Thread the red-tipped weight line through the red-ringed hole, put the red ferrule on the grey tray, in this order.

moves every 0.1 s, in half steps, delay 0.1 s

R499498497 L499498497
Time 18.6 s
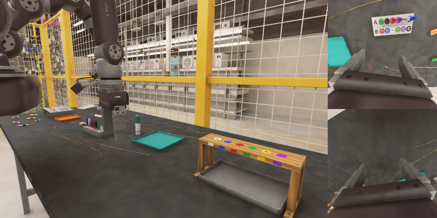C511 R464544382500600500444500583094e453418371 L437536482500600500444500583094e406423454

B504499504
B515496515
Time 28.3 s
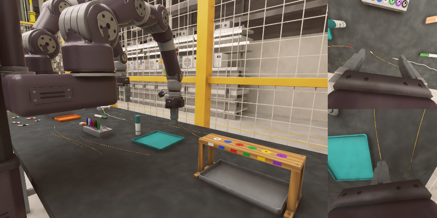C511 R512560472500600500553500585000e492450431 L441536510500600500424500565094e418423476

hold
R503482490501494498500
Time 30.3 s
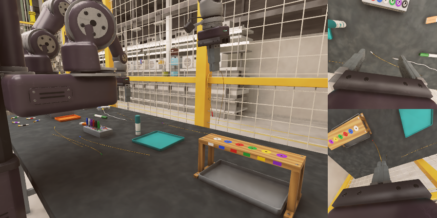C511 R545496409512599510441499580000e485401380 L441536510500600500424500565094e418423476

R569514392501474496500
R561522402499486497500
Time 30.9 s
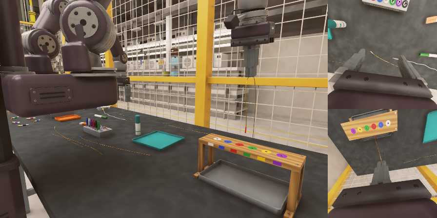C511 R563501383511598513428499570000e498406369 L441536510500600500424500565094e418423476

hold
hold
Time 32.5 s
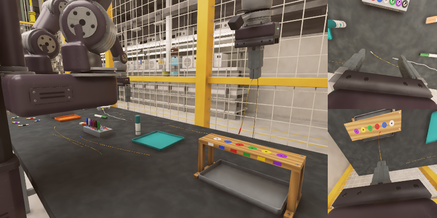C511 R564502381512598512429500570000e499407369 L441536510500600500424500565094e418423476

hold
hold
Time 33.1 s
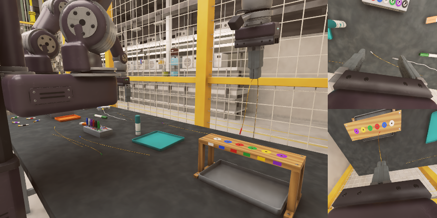C511 R564502381512598512429500570000e499407369 L441536510500600500424500565094e418423476

hold
hold
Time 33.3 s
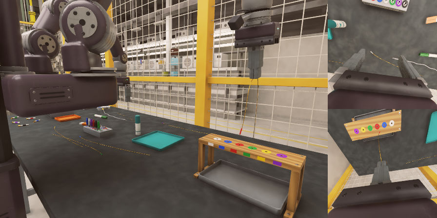C511 R564502381512598512429500570000e499407369 L441536510500600500424500565094e418423476

hold
hold
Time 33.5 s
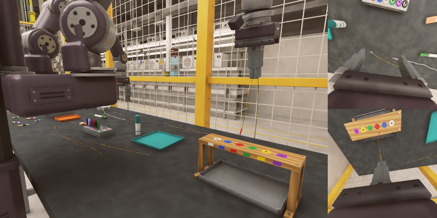C511 R564502381512598512429500570000e499407369 L441536510500600500424500565094e418423476

hold
hold
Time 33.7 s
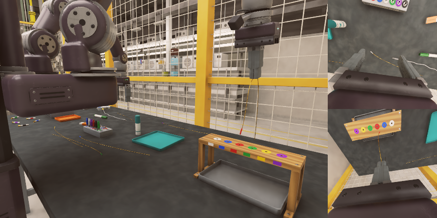C511 R564502381512598512429500570000e499407369 L441536510500600500424500565094e418423476

hold
hold
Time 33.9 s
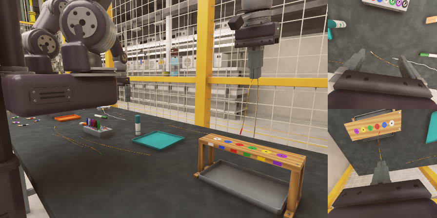C511 R564502381512598512429500570000e499407369 L441536510500600500424500565094e418423476

hold
hold
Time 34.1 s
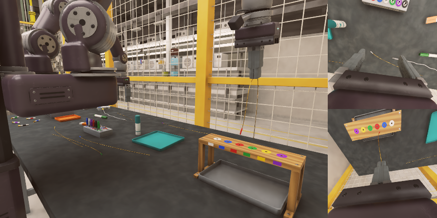C511 R564502381512598512429500570000e499407369 L441536510500600500424500565094e418423476

hold
hold
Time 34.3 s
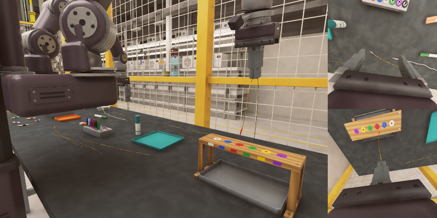C511 R564502381512598512429500570000e499407369 L441536510500600500424500565094e418423476

hold
hold
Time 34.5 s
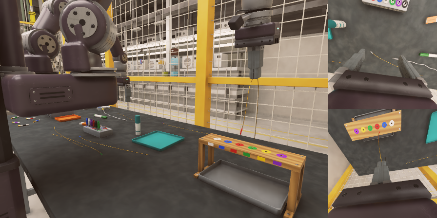C511 R564502381512598512429500570000e499407369 L441536510500600500424500565094e418423476

hold
hold
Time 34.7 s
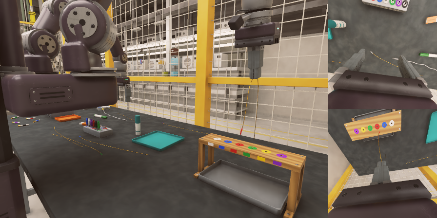C511 R564502381512598512429500570000e499407369 L441536510500600500424500565094e418423476

hold
hold
hold
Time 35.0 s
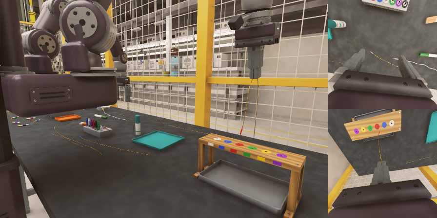C511 R564502381512598512429500570000e499407369 L441536510500600500424500565094e418423476

hold
hold
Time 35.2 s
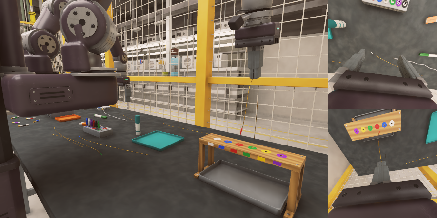C511 R564502381512598512429500570000e499407369 L441536510500600500424500565094e418423476

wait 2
R493500489
R489502482
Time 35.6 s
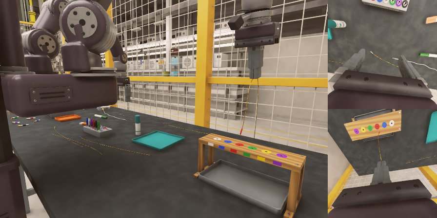C511 R564502381512598512429500570000e499407369 L441536510500600500424500565094e418423476

R488502477
R488502479
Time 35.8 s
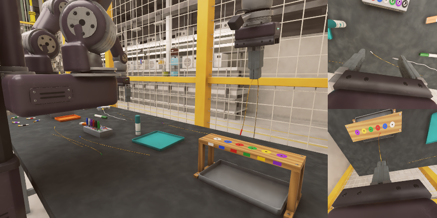C511 R563502379512598512429500570000e499407368 L441536510500600500424500566094e418423476

R492502487
R496502494
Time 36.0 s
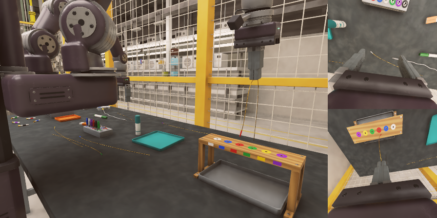C511 R562503377512598513429500570000e498406367 L441536510500600500424500565094e418423476

R498504499
R498504499
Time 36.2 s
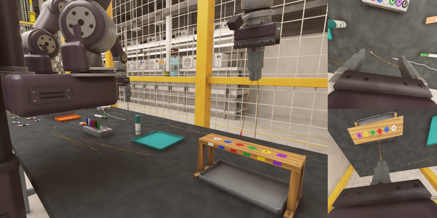C511 R562503376512598513429500570000e498406367 L441536510500600500424500565094e418423476

R498502499
R496502499
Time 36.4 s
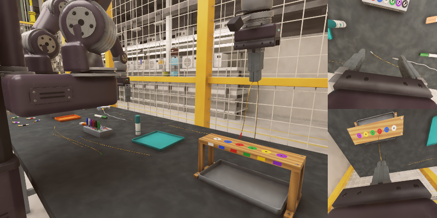C511 R562504376512598512429500570000e499407367 L441536510500600500424500565094e418423476

R496502499
R498502499
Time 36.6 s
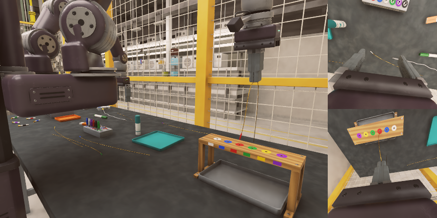C511 R562504376512598512429500570000e499407367 L441536510500600500424500565094e418423476

R498502499
R498502499
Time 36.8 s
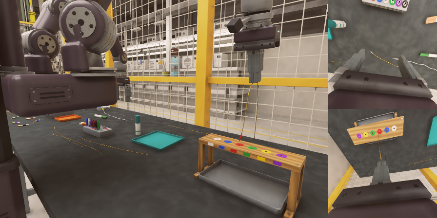C511 R562505376512598512429500570000e499407367 L441536510500600500424500565094e418423476

R498502499
R498502499
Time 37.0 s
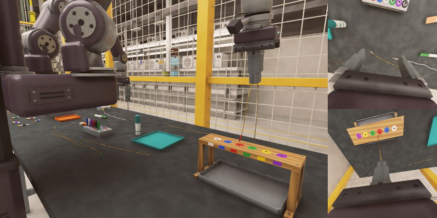C511 R562505376512599512429500570000e499407367 L441536510500600500424500565094e418423476

R498502499
R498504499
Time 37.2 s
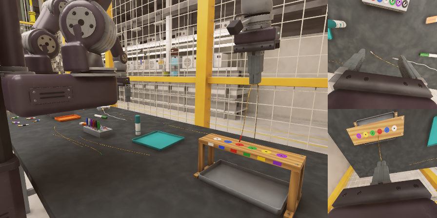C511 R562506376512598512429500570000e500407367 L441536510500600500424500566094e418423476

hold
R496502499
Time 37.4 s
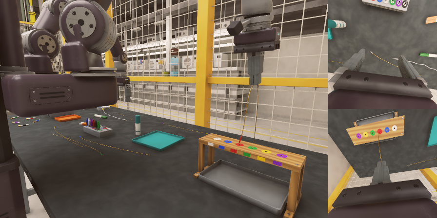C511 R562506376512598512429500570000e500408367 L441536510500600500424500565094e418423476

R496502499
R496504499
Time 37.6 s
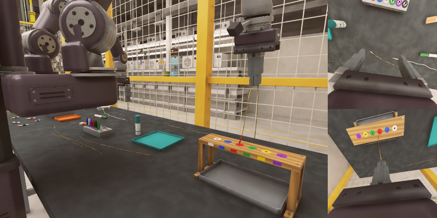C511 R562507376512598512429500570000e500408367 L441536510500600500424500565094e418423476

R498504499
R497504501
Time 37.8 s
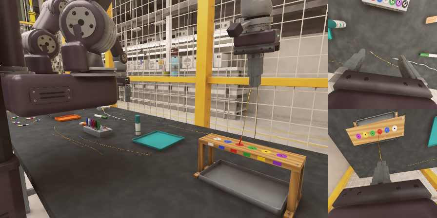C511 R562507376512598512429500570000e500408367 L441536510500600500424500565094e418423476

R497502501
R498504499
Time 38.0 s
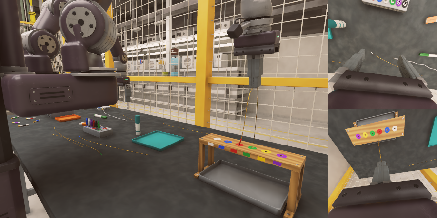C511 R562508376512599512429500570000e501408367 L441536510500600500424500565094e418423476

R498506499
R498508499
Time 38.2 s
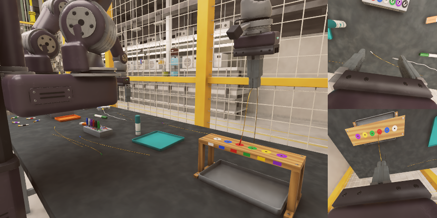C511 R562508376512599512429500570000e501408367 L441536510500600500424500565094e418423476

R496510499
R496510499
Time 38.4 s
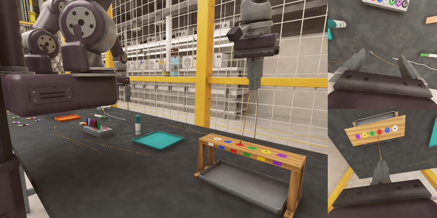C511 R562509376512599512429500570000e501409367 L441536510500600500424500565094e418423476

R498510499
R498508499
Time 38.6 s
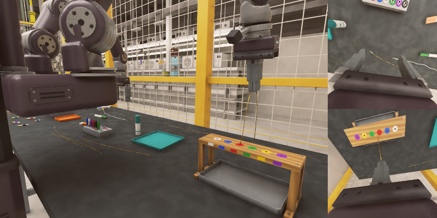C511 R562511376512599512429500570000e502409367 L441536510500600500424500565094e418423476

R498504499
hold
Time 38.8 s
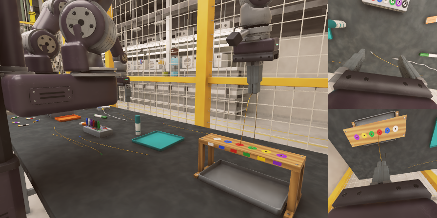C511 R562512376512598512429500570000e503410367 L441536510500600500424500565094e418423476

hold
hold
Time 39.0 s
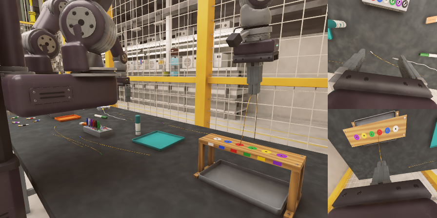C511 R562512376512598512429500570000e503410367 L441536510500600500424500566094e418423476

R494512498509500490500
R492524498518498483500
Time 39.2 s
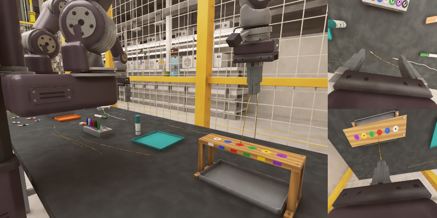C511 R562512377513598513429500570000e502410366 L441536510500600500424500565094e418423476

R491528495521500480500
R491526495522500478500
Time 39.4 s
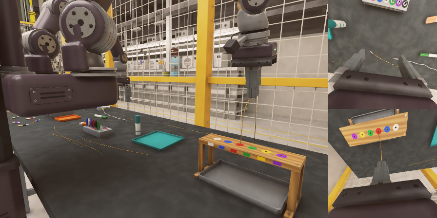C511 R562515376518597518428500570000e502410365 L441536510500600500424500566094e418423476

R492526493522500478500
R492526493522500478500
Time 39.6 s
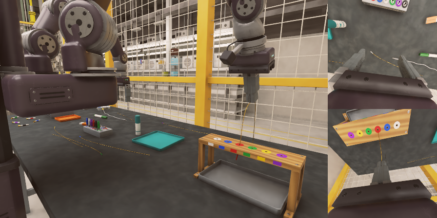C511 R561518376525593526428500570000e501412363 L441536510500600500424500565094e418423476

R492526493521500480500
R491526495521500480500
